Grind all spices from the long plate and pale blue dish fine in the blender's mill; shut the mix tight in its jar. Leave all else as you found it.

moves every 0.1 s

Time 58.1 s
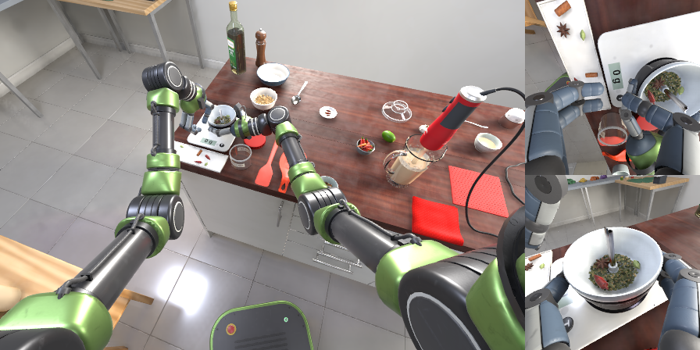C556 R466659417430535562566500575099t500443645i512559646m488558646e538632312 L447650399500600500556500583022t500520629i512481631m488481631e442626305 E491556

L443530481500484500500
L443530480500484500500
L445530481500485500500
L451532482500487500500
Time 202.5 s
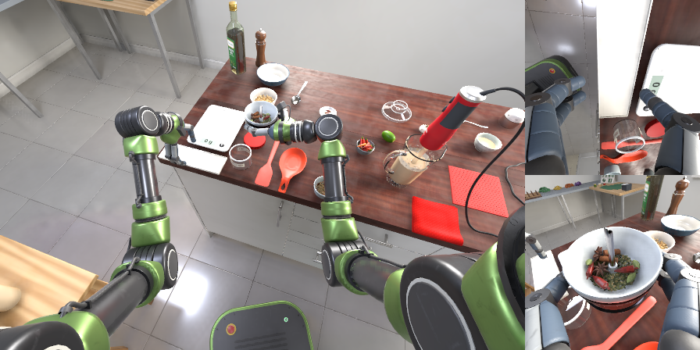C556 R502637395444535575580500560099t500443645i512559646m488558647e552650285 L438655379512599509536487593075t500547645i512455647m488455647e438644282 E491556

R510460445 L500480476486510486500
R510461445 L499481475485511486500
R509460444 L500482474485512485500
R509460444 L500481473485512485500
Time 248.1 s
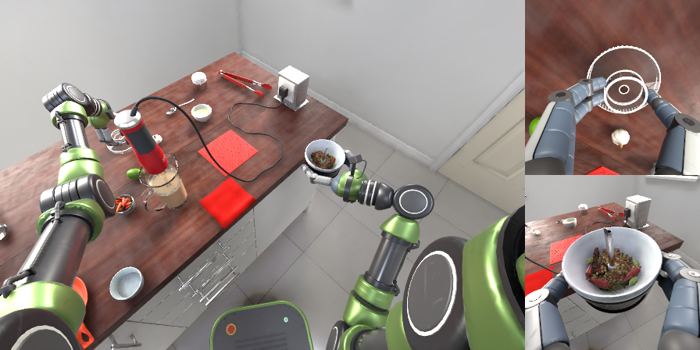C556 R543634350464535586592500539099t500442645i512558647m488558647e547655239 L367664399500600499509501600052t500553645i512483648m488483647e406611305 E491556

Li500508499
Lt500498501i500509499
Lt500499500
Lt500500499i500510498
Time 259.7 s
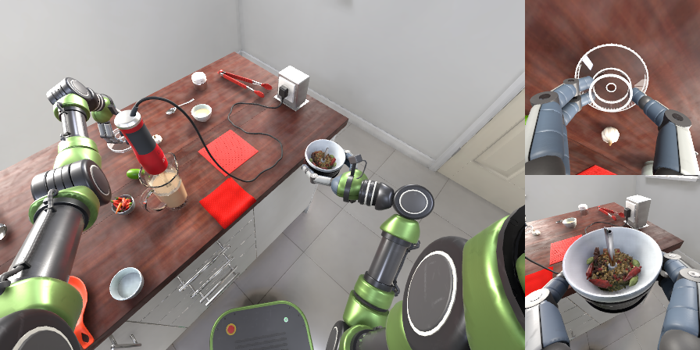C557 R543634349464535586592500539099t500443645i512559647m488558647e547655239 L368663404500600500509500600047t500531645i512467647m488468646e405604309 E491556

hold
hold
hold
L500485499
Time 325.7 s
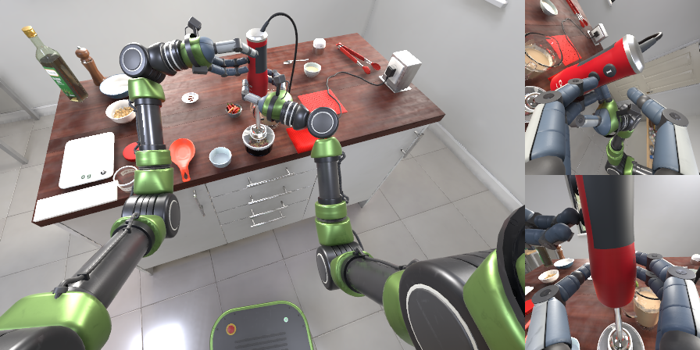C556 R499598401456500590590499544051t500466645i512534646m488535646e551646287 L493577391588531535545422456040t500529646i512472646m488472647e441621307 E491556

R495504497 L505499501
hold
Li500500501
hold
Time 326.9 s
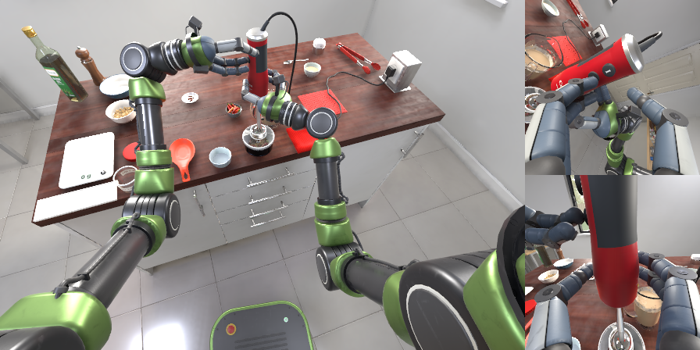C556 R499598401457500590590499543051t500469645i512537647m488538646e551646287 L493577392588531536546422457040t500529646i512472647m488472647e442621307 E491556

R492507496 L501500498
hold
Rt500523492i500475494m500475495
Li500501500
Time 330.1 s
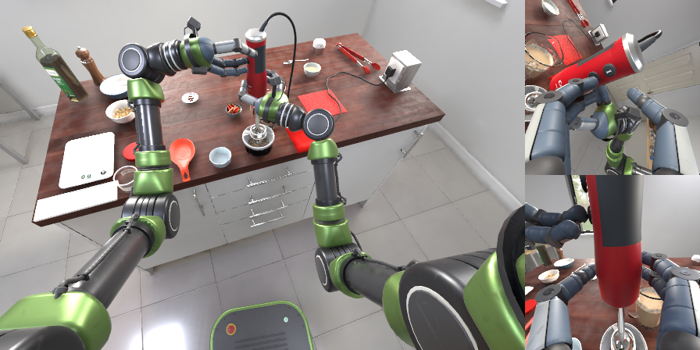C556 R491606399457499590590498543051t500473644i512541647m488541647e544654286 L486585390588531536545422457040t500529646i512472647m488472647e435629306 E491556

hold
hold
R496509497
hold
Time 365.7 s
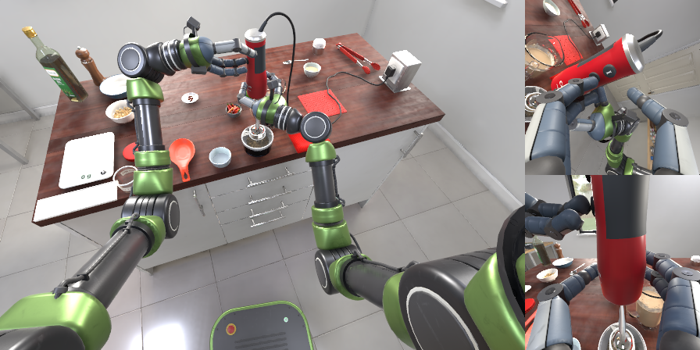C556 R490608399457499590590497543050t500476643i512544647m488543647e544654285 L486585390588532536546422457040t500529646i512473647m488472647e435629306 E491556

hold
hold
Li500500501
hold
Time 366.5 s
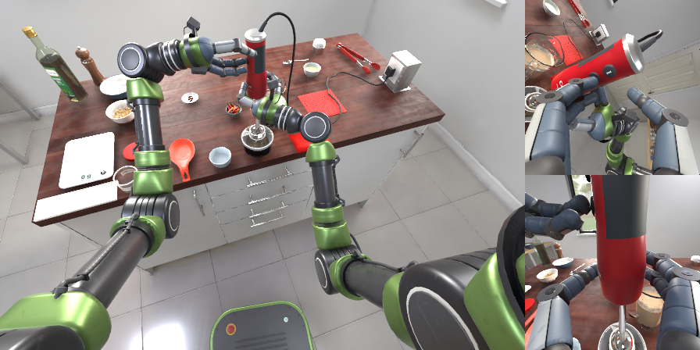C556 R490608399457499590590497543050t500476643i512544647m488543647e544654285 L486585390588532536546422457040t500529646i512473647m488472647e435629306 E491556

hold
hold
hold
hold
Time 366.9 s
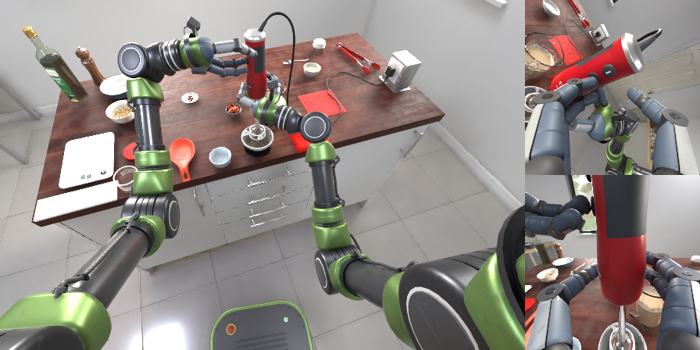C556 R490608399457499590590497543050t500476643i512544647m488543647e544654285 L486585390588532536546422457040t500529646i512472646m488472647e435629306 E491556

hold
Li500500502
hold
hold
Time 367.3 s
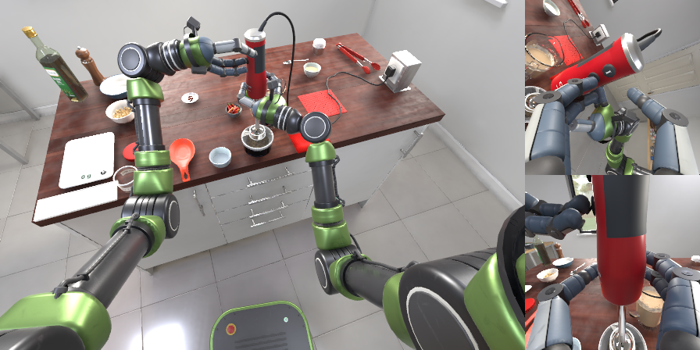C556 R490608399457499590590497543050t500476643i512544647m488543647e544654285 L486585390588532536546422457040t500529646i512472646m488472647e435629306 E491556

hold
hold
hold
hold
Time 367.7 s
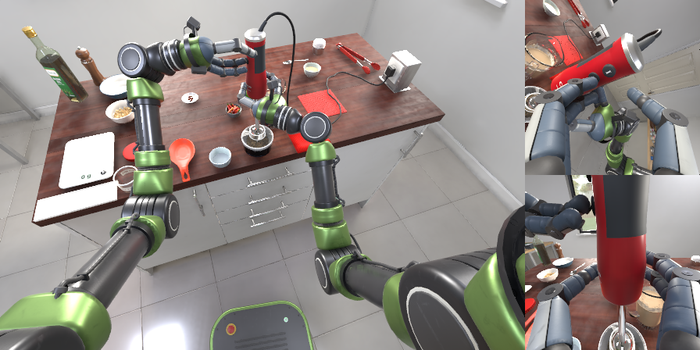C556 R490608399457499590590497543050t500476643i512545647m488543647e544654285 L486585390588532536546422457040t500529646i512472646m488472647e435629306 E491556

hold
hold
hold
hold
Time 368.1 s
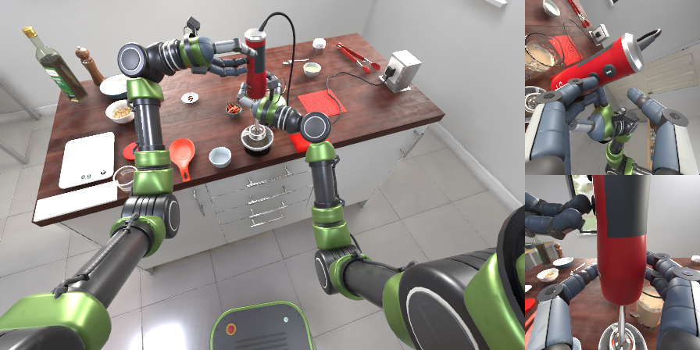C556 R490608399457499590590497543050t500476643i512545647m488543647e544654285 L486585390588532536546422457040t500529646i512472646m488472647e435629306 E491556

hold
hold
hold
hold
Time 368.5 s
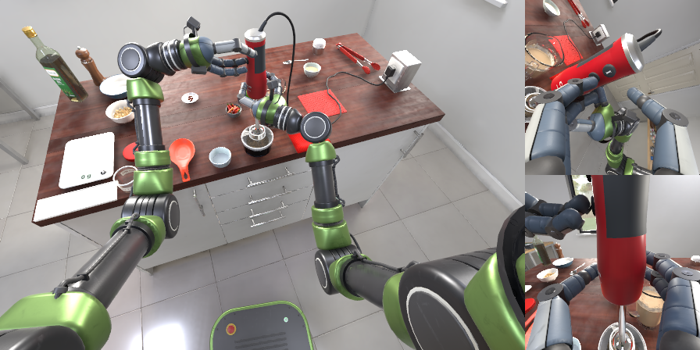C556 R490608399457499590590497543050t500476643i512544647m488543647e544654285 L486585390588532536546422457040t500529646i512472647m488472647e435629306 E491556

hold
hold
hold
hold
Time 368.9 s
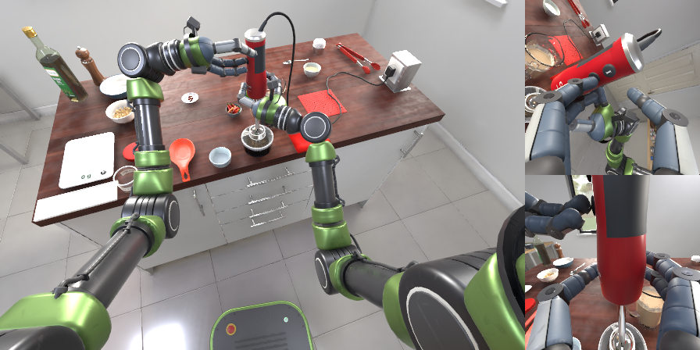C556 R490608399457499590590497543050t500476643i512544647m488543647e544654285 L486585390588532536546422457040t500529646i512472647m488472647e435629306 E491556

hold
hold
hold
hold
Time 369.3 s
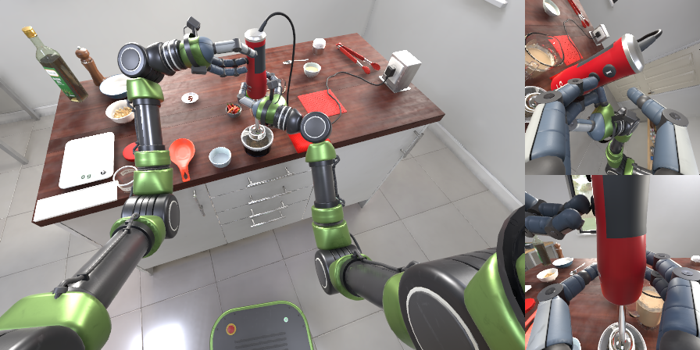C556 R490608399457499590590497543050t500476643i512544647m488543647e544654285 L486585390588532536546422457040t500529646i512472647m488472647e435629306 E491556

hold
hold
hold
hold
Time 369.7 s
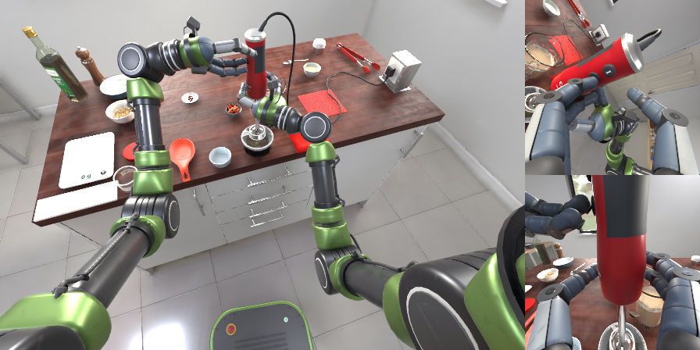C556 R490608399457499590590497543050t500476643i512544647m488543647e544654285 L486585390588532536546422457040t500529646i512472647m488472647e435629306 E491556

hold
hold
hold
hold
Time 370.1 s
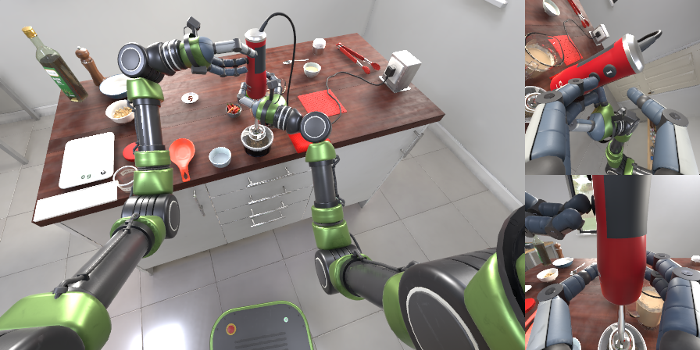C556 R490608399457499590590497543050t500476643i512545647m488543647e544654285 L486585390588532536546422457040t500529646i512472647m488472647e435629306 E491556

hold
hold
hold
hold
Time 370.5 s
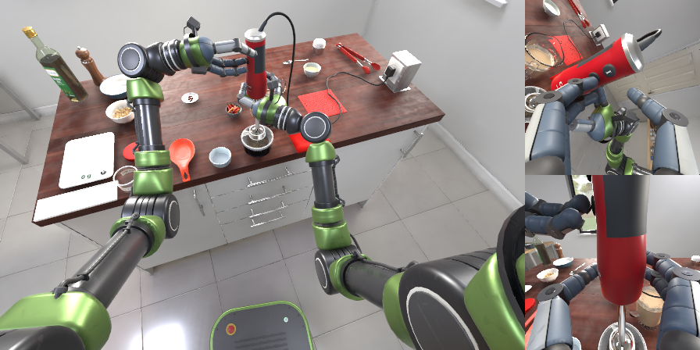C556 R490608399457499590590497543050t500476643i512544647m488543647e544654285 L486585390588532536546422457040t500529646i512472647m488472647e435629306 E491556

hold
hold
hold
Li500499502
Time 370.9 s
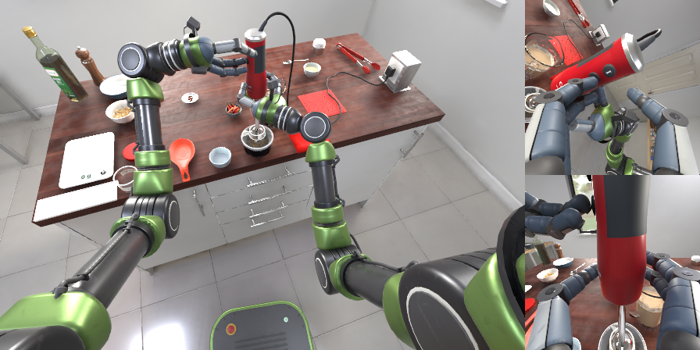C556 R490608399457499590590497543050t500476643i512544647m488543647e544654285 L486585390588532536546422457040t500529646i512472647m488472647e435629306 E491556

hold
hold
Li500499501
hold
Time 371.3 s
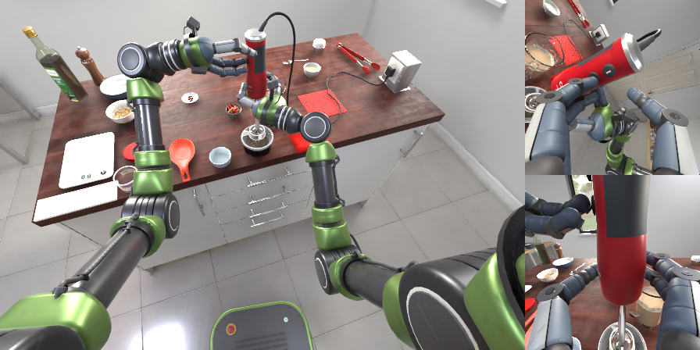C556 R490608399457499590590497543050t500476643i512545647m488543647e544654285 L486585390588532536546422457040t500529646i512472647m488472647e435629306 E491556

hold
hold
hold
hold
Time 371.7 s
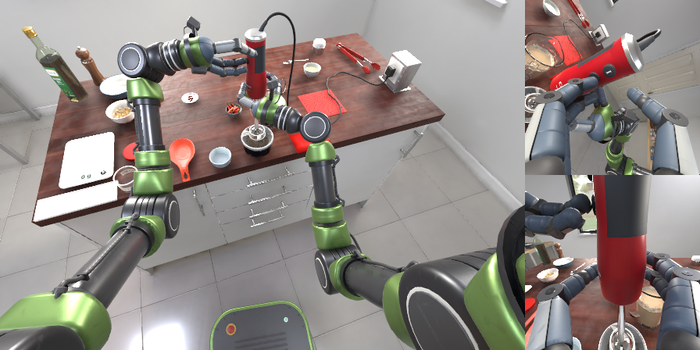C556 R490608399457499590590497543050t500476643i512544647m488543647e544654285 L486585390588532536546422457040t500529646i512472647m488472647e435629306 E491556

hold
hold
hold
hold
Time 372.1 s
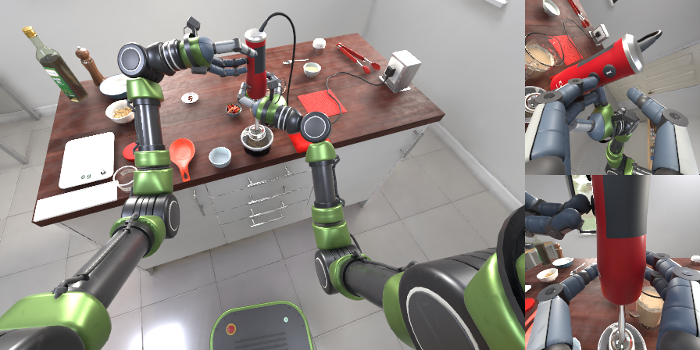C556 R490608399457499590590497543050t500476643i512544647m488543647e544654285 L486585390588532536546422457040t500529646i512472647m488472647e435629306 E491556

hold
hold
hold
hold
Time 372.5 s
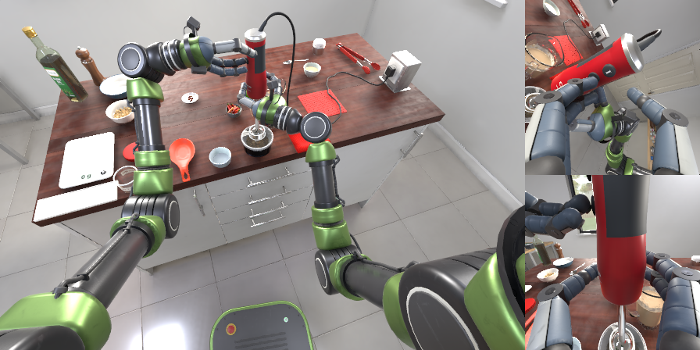C556 R490608399457499590590497543050t500476643i512544647m488543647e544654285 L486585390588532536546422457040t500529646i512472647m488472647e435629306 E491556

hold
hold
hold
hold
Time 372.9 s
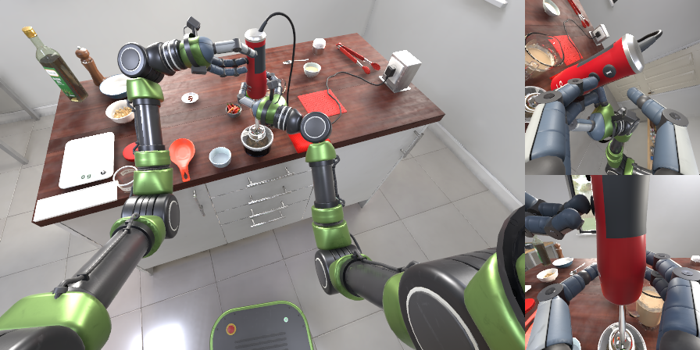C556 R490608399457499590590497543050t500476643i512544647m488543647e544654285 L486585390588532536546422457040t500529646i512472647m488472647e435629306 E491556

hold
hold
hold
hold
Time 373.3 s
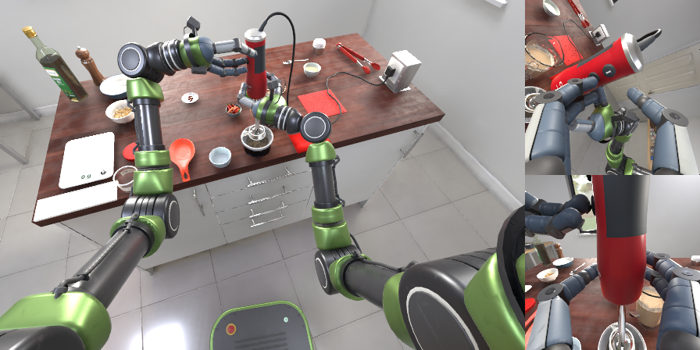C556 R490608399457499590590497543050t500476643i512544647m488543647e544654285 L486585390588532536546422457040t500529646i512472647m488472647e435629306 E491556

hold
hold
hold
hold
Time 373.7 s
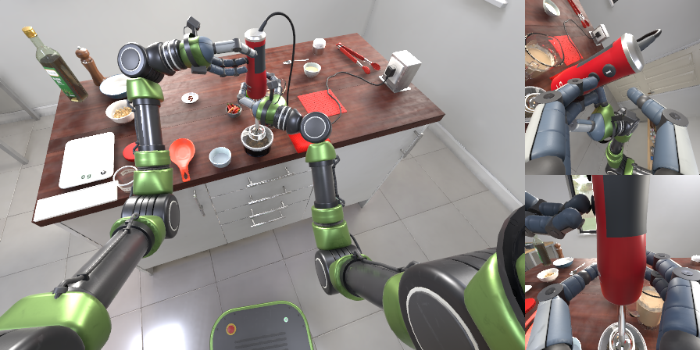C556 R490608399457499590590497543050t500476643i512544647m488543647e544654284 L486585390588532536546422457040t500529646i512472647m488472647e435629306 E491556

hold
hold
hold
hold
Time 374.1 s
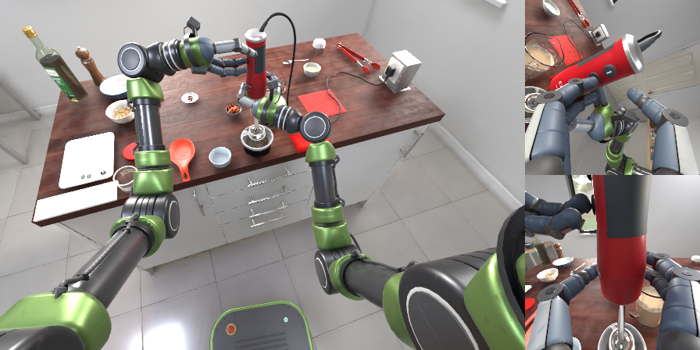C556 R490608399457499590590497543050t500476643i512545647m488543647e544654285 L486585390588532536546422457040t500529646i512472647m488472647e435629306 E491556

hold
hold
hold
hold
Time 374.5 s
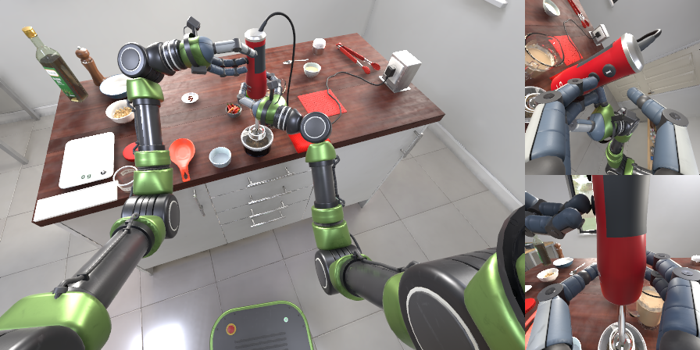C556 R490608399457499590590497543050t500476643i512544647m488543647e544654284 L486585390588532536546422457040t500529646i512472647m488472647e435629306 E491556

hold
hold
hold
hold
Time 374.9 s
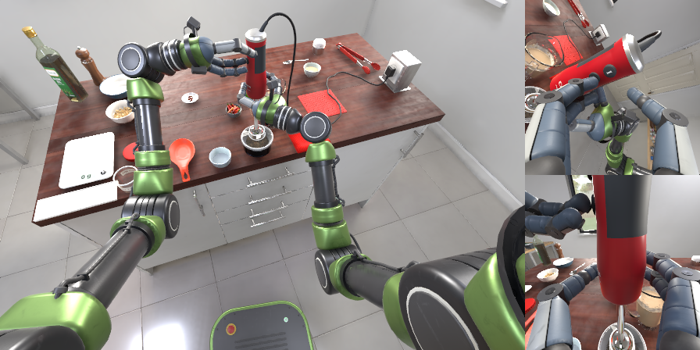C556 R490608399457499590590497543050t500476643i512545647m488543647e544654285 L486585390588532536546422457040t500529646i512472647m488472647e435629306 E491556

hold
hold
hold
hold
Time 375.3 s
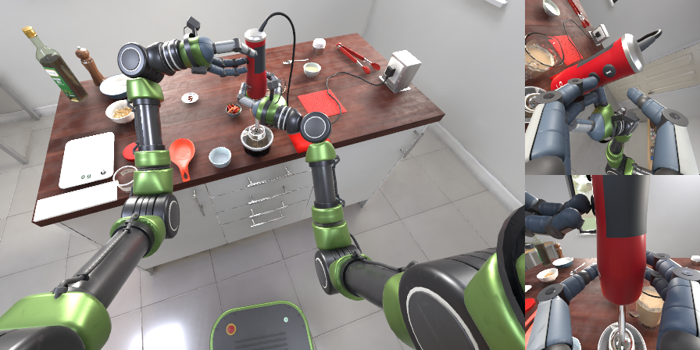C556 R490608399457499590590497543050t500476643i512544647m488543647e544654285 L486585390588532536546422457040t500529646i512472647m488472647e435629306 E491556

hold
hold
Li500499501
L500500500t500505500i500494501m500495500
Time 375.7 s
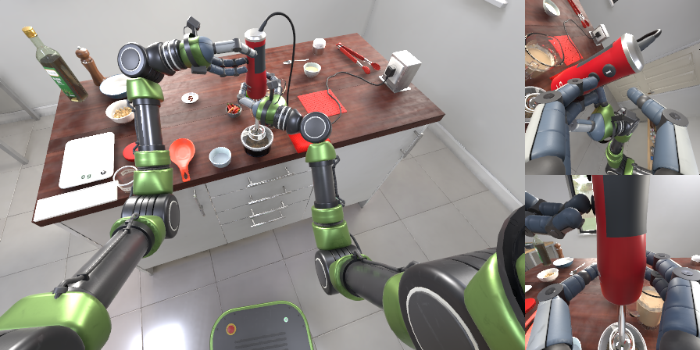C556 R490608399457499590590497543050t500476643i512544647m488543647e544654284 L486585390588532536546422457040t500529646i512472647m488472647e435629306 E491556

R494510497 L492500496t500513500i500484501m500486500
R495510497 L481500492t500519500i500474500m500480500
R497509498 L472501489i500471499
R499507500 L467500487i500483498
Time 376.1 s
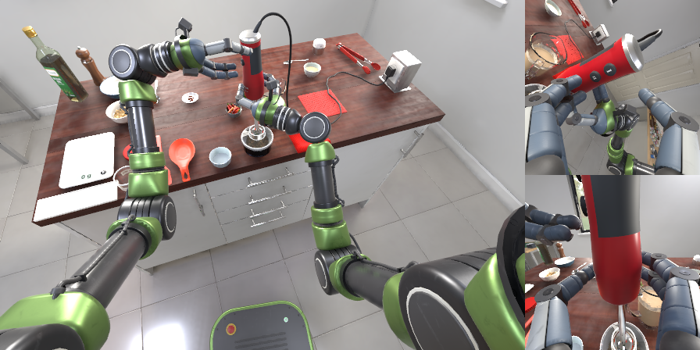C556 R489608398456499590590497544050t500472644i512540647m488539647e544654284 L481585388588531536545422456079t500547646i512447647m488454647e433630305 E491556

R500504501 L466500486i500499500
R501500501 L468500487i500506500
R500491500 L478500490i500507501
R500481499t500521493m500476495 L488499494
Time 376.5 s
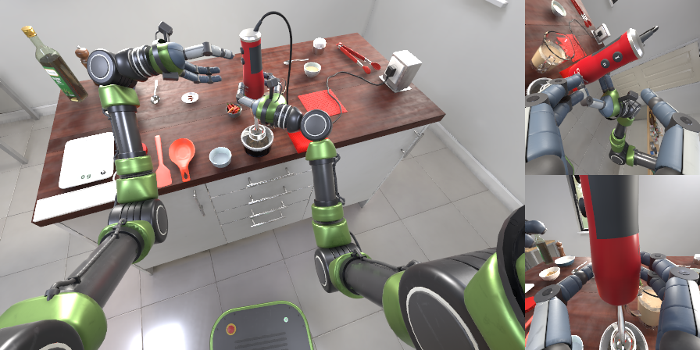C556 R495600400456502590590498544050t500470644i512538647m488537647e550646286 L477577385588531536545422456080t500549646i512450647m488452647e434623303 E491556

R500469498 L496499496
R501457497i500476496m500478496 Li500501500
R501449497
R501444498
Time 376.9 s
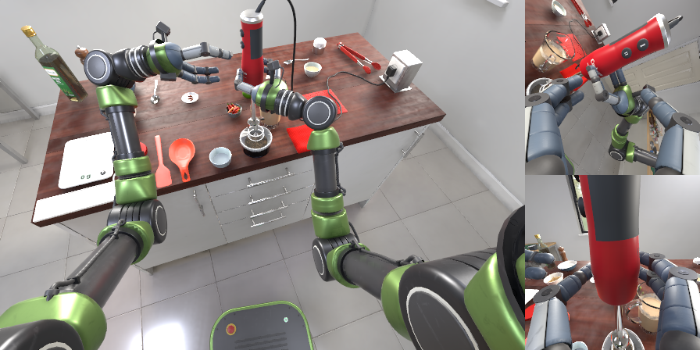C556 R495590399456501590590499544050t500470644i512538647m488537647e549644291 L477577384588531535545422456080t500549646i512452647m488452647e434623302 E491556

R502444502500502500500
R504450508500504500500
R508462517500509500500
R512473526500513501500
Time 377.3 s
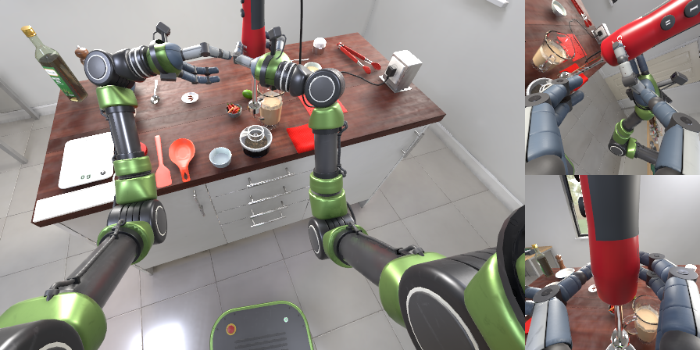C556 R497573403461502592592499539050t500470644i512537647m488536647e546638302 L477577384588531535545422456080t500549646i512452647m488452647e434623302 E491556

R516485534500517501500
R519492540500520501500
R520497544500522501500
R520499545500523501500
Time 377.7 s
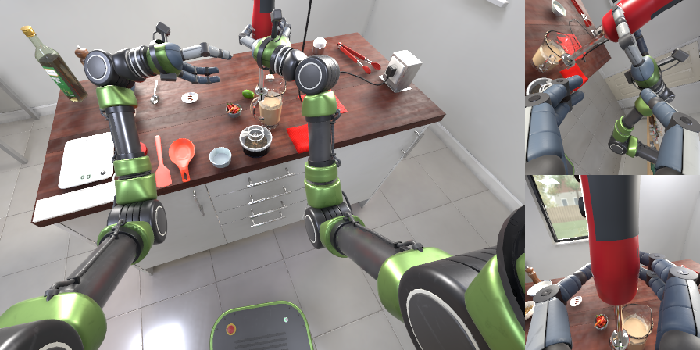C556 R503571417482502598598501518050t500470644i512537647m488536647e544634307 L477577384588531535545422456080t500549646i512452647m488452647e434624302 E491556

R520499546501523501500
R519499542501521501500
R513498529501515500500
R507498514
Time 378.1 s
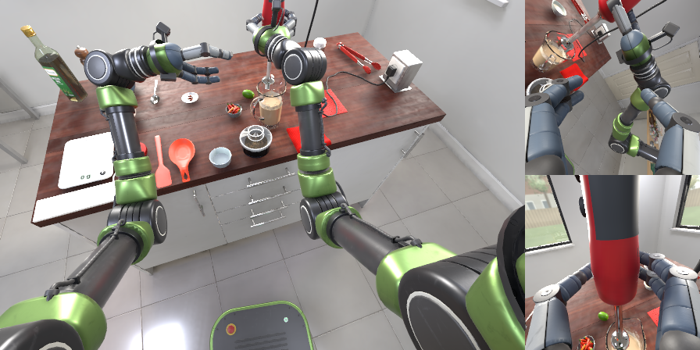C556 R508571429502502600600502498050t500470644i512537647m488536647e541630312 L477577384588531535545422456080t500549646i512452647m488452647e434624302 E491556

R503498503
R502498498500501500500
hold
hold
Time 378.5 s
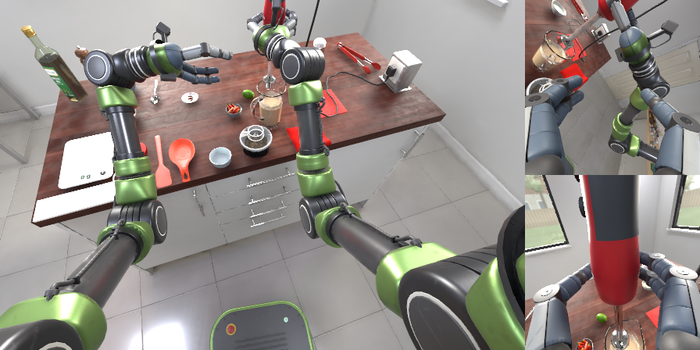C556 R509571430504501600600502495050t500470644i512537647m488536647e541630312 L477577384588531535545422456080t500549646i512452647m488452647e434624302 E491556

R500498499
hold
hold
L500498497
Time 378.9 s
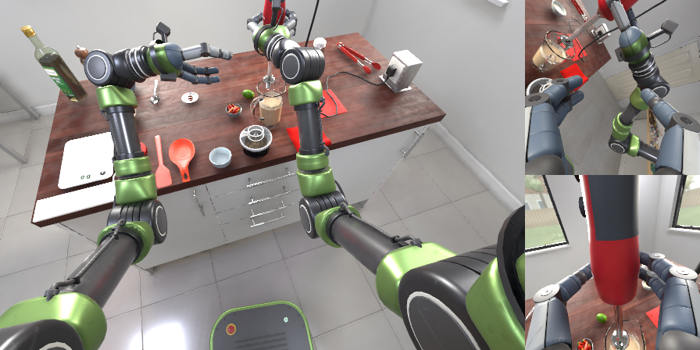C556 R509571430505501600600502495050t500470644i512537647m488536647e541630312 L477577384588531535545422456080t500549646i512452647m488452647e434624302 E491556

hold
hold
hold
hold
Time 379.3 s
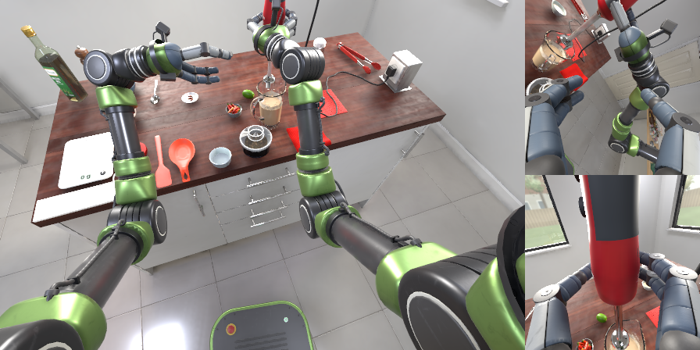C556 R509571430504501600600502495050t500470644i512537647m488536647e541630312 L477577384588531535545422456080t500549646i512452647m488452647e434624302 E491556

hold
hold
R503505500501500497500
R504514503501500494500
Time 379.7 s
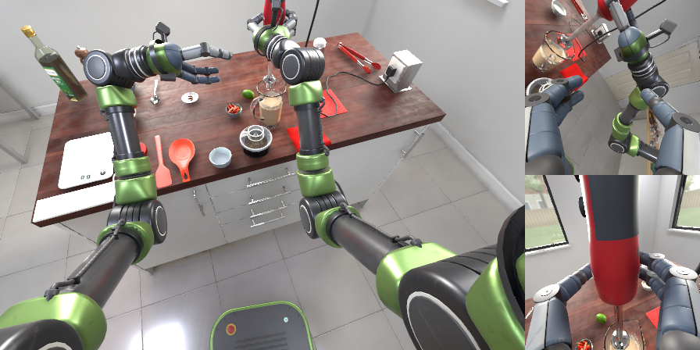C556 R509572431504501600600501495050t500470644i512537647m488536647e541630312 L477577384588531535545422456080t500549646i512452647m488452647e434624302 E491556

R504525503
R503531501501500496500
R502534499
R501535498
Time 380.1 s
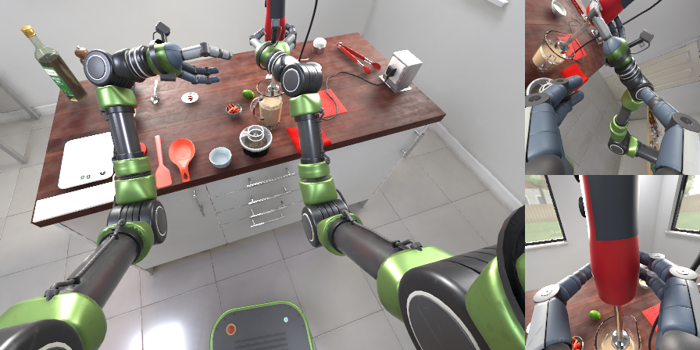C556 R510583432504500600600497496050t500470644i512537647m488536647e542633308 L477577384588531535545422456080t500549646i512452647m488452647e434624302 E491556

R500533498
R500533498
R500532498
R500533498
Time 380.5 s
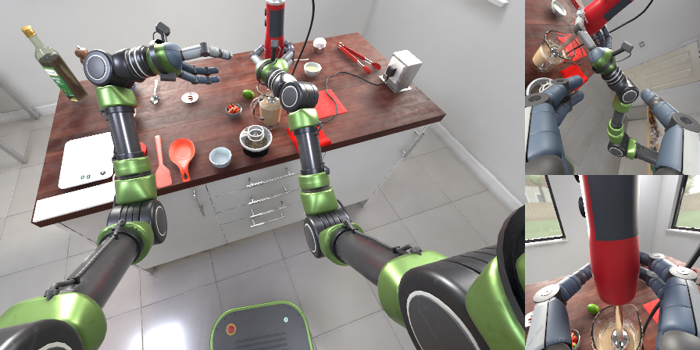C556 R510594432505500600600497495050t500470644i512537647m488536647e544637303 L477577384588531535545422456080t500549646i512452647m488452647e434624302 E491556

R500532498
R500532498
R500531497
R500531498
